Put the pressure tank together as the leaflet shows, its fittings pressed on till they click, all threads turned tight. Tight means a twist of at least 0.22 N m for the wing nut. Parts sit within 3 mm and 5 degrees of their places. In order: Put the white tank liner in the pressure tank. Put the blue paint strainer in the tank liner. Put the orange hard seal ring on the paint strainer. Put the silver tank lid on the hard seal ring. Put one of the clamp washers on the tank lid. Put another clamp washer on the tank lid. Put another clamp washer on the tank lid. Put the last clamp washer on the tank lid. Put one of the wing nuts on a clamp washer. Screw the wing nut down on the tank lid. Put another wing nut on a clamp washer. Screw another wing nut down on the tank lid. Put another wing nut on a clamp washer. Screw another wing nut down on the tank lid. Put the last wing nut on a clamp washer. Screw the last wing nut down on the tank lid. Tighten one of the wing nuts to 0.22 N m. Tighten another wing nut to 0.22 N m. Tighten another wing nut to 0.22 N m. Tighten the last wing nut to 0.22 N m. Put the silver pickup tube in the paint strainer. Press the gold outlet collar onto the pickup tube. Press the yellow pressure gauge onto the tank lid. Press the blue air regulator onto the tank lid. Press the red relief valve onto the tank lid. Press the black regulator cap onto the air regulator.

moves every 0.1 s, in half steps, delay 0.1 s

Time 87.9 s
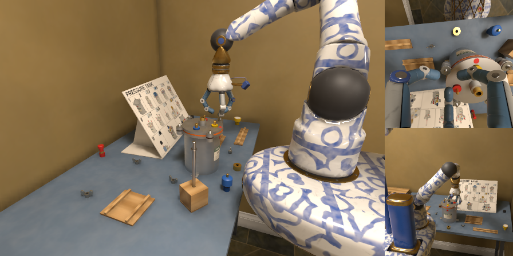C523 R522563439501600500415501447038t500472632i523513632m477513632e592465417

R399478447500530500500
R387492439500534500500
R381504437499536502500
R381514437499536502500
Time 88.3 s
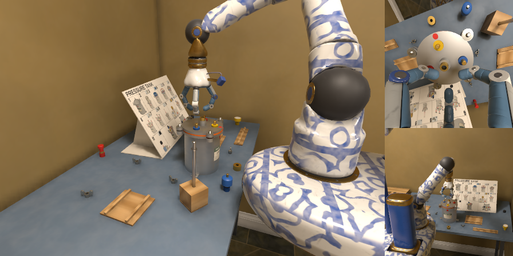C523 R499561427502600501405502469040t500472632i524514633m476514632e571464418

R384530441499536502500
R388544442499534502500
R391556444498534504500
R395562445500532504500
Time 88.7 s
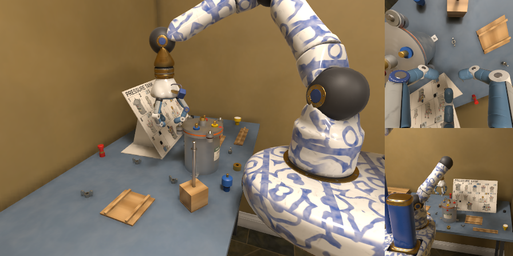C523 R475569414502600500400502495040t500472632i524514633m476514632e547472419

R397566446501532503500e397566496
R397566446501532503500e402588505
R396568448501532503500e407602503
R395568450501532503500e408598481
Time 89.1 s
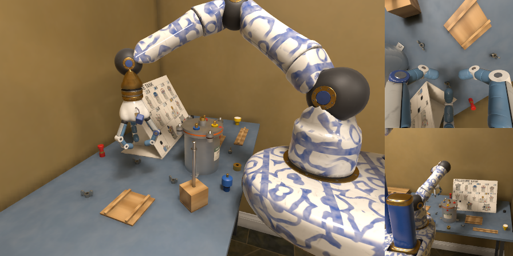C523 R452583403502600500402502518040t500472632i524514633m476514632e525489418

R396570448501532503500
R398568449500532504500
R407562453500528504500e427590442
R421550461500524504500e447624466
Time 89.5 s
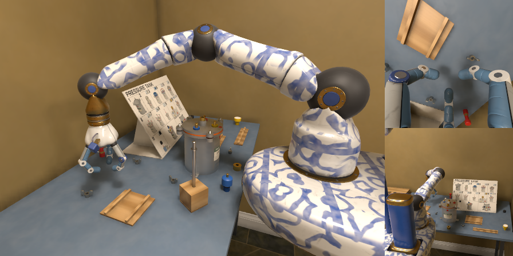C523 R431597391501600500408501540040t500472632i524514633m476514632e506509407

R452534481500516504500e474600489
R482516501e493546501
Re503510508
R501500503501500503500
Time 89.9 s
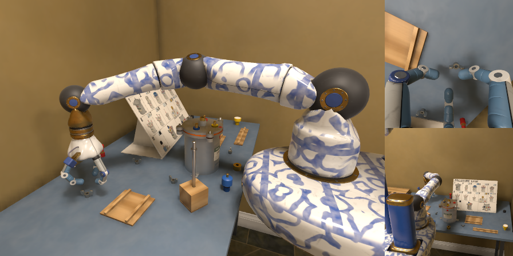C523 R425601388500600500411500546040t500472632i524514633m476514632e503522404

hold
hold
R501498503
R502498505 B500502500
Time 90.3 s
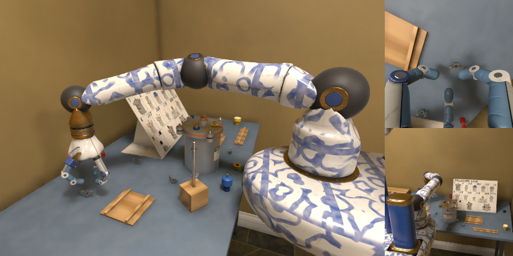C523 R425602388500600500411500546040t500472632i524514633m476514632e503522405

R505500509 B501505500
R508500512 B502507500
R508500517 B502508500
R511498520 B502510500
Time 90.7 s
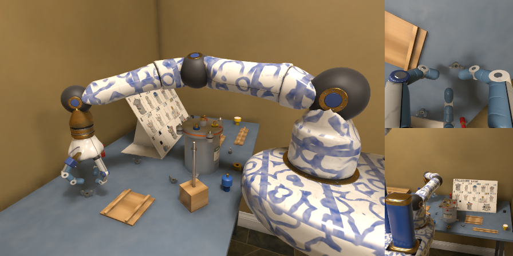C523 R425602389499600500411500546040t500472632i524514633m476514632e503522405

R514498519 B502512500
R515500522 B502513499
R515500526 B503514499
R516500529 B503515500
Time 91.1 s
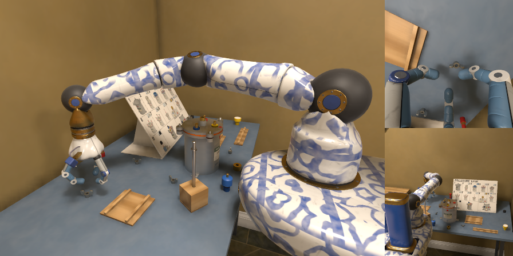C523 R425601389499600500411499546040t500472632i524514633m476514632e504521405

R515500526 B503515500
R517500527 B503516500
R517498527 B504516500
R515500526 B503515500
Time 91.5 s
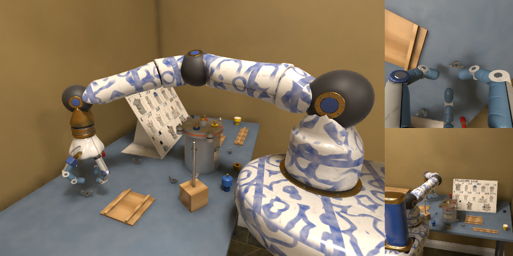C523 R425602389500600500411500546040t500472632i524514633m476514632e504520404

R515500526 B503515499
R515498526 B503514499
R513498521 B503513500
R513500521 B502511500
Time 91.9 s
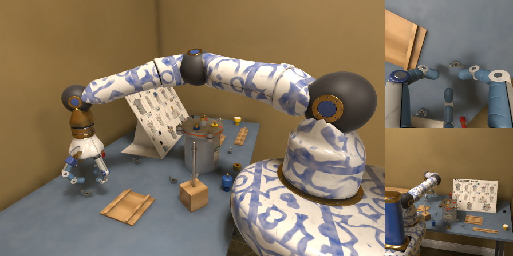C523 R425602389500600500411500546040t500472632i524514633m476514632e504519402

R511498516 B502510500
R510500513 B502508500
R506500511 B501506500
B500504500
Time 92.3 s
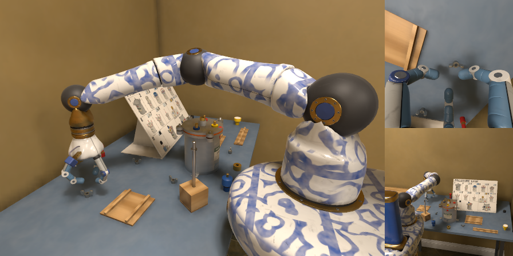C523 R425602389500600500411500546040t500472632i524514633m476514632e504519401

R503498503
hold
hold
hold
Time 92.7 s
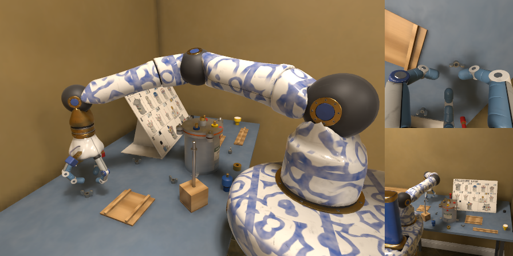C523 R425601389500600500411500546040t500472632i524514633m476514632e504519400

hold
R484514491500506500500e482502481
R470528483500510500500e465510465
R475546482e467512466
R490556493500502500500e479518478
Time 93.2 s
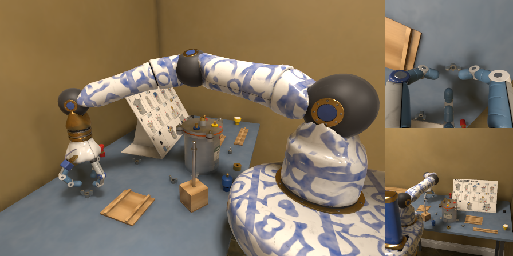C523 R421606387500600500413500550040t500472632i524514633m476514632e498521395

R497546501e490518489
R500530500
R502514501
hold
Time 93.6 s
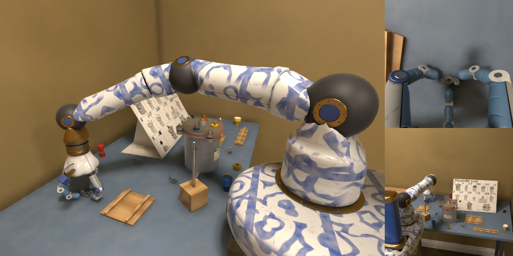C523 R421614387500600500414500550040t500472632i524514633m476514632e497524393

hold
hold
Rt500507500i496498500m504498500
hold
Ri496498500
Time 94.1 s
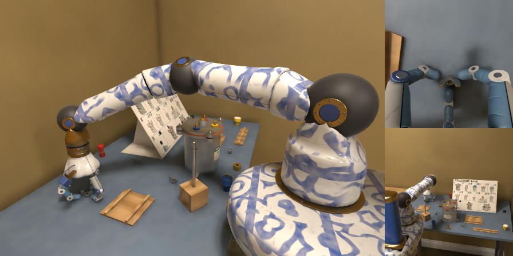C523 R421614387500600500414500550036t500475633i523513633m477513632e497524394

Rt500503500i496497500m504498500
Rt500502500i496497500m504498500
Rt500502500i496497500m504498500
Rt500503500i496498500m504498500
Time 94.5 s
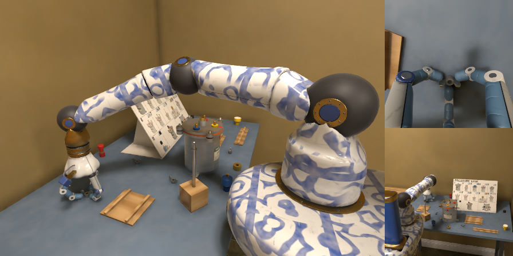C523 R421614387500600500414500550024t500480633i518510633m482510632e497524394

Rt500504500i495498500m504498500
Ri495498500m504498500
Rt500504500i496498500m504497500
Rt500504500i496497500m504497500
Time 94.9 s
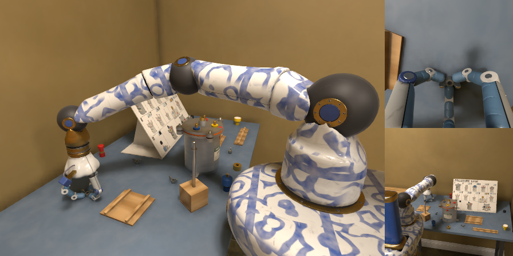C523 R421614387500600500414500550016t500484633i513508633m486508633e497524394

Rt500504500i500500499m499500500
Rt500500499i498500499m501500499
Rt500501498i496499497m504498497
Rt500503497i493497496m508496495
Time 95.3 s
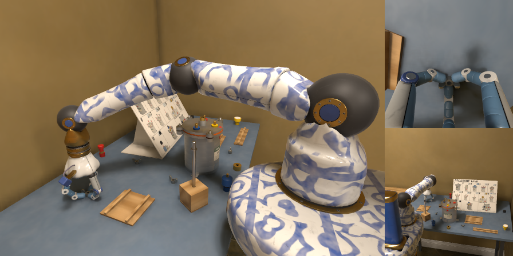C523 R421614387500600500414500550014t500486632i513507633m486508633e497524394

Rt500504497i492496495m509495494
R503482499m508496495
R507454499500498500500
R528428501500486500500i493498496
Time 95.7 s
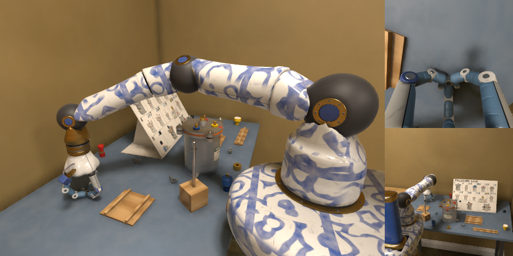C523 R421610387500600500413500550011t500487631i511505632m487507632e498520395

R559416504500470500500
R583414506500458500500t500503499
R598416506500452500500
R602418506501448498500
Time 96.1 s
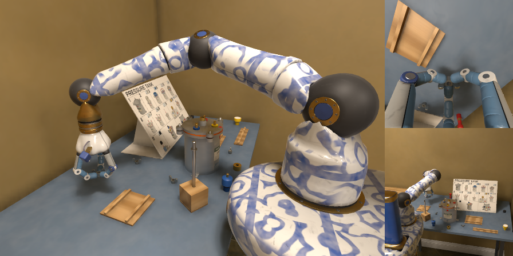C523 R437593388499600500403499525011t500487632i511506632m487507632e513504405

R602418506501446498500
R602420506499448497500
R604420506499448497500
R603420508499448497500
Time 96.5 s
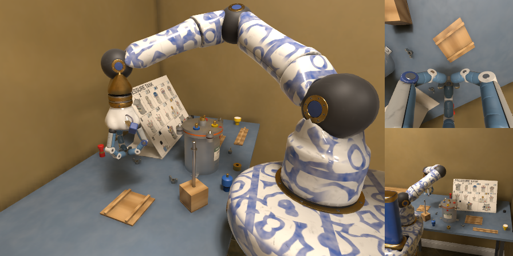C523 R459575389498600500401498486011t500487632i511506632m487507632e535489411

R604420506502448496500
R602420506502448496500e606466503
R602420506500448496500e608478502
R603422508500448496500e610486498
